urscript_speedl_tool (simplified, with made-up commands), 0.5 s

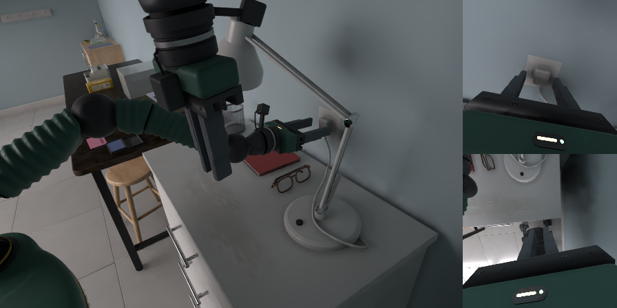R -46 208 318, 5 100 4, 58 0 -81, 17. L 195 375 715, 87 12 47, 48 0 -88, 61. Base. Camera 508, -6 52 85, 99 12 0

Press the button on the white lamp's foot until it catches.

right: speedl(in_tool([0.140, -0.031, 0.186, 0.00, 0.28, -0.01]), a=5)
right: rq_move(254)
left: speedl(in_tool([0.015, -0.073, -0.100, 0.00, 0.00, 0.00]), a=5)
left: rq_move(114)
set_base([0.000, 0.000, 0.000])
